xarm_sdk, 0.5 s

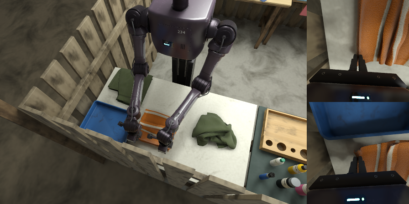R 568 -108 53, 4 0 -100, -100 1 -4, 4. L 566 81 52, 4 0 -100, -100 1 -4, 4. Base. Camera 808 211 1211, -39 -24 -89, -35 93 -9
right.set_servo_cartesian([568.0, -108.0, 52.6, -177.5, 0.3, -90.5])
right.set_gripper_position(34)
left.set_servo_cartesian([566.0, 81.4, 51.6, -177.6, -0.2, -90.6])
left.set_gripper_position(34)
base.move(0.0, 0.0, 0.0)

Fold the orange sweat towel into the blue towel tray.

right.set_servo_cartesian([561.1, -108.7, 102.0, -172.4, 0.1, -90.4])
right.set_gripper_position(32)
left.set_servo_cartesian([561.0, 82.6, 100.8, -172.5, 0.1, -90.4])
left.set_gripper_position(27)
base.move(-0.2, 0.0, 0.0)
